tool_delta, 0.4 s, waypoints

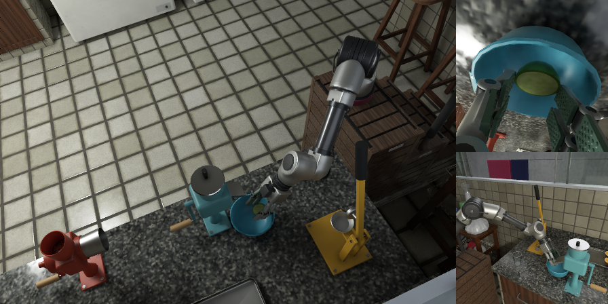R -6 1127 479, -54 81 -22, 39 1 -92, 50. Camera 1220, -8 84 54, 100 10 0

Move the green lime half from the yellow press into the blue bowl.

R508501542500500500499
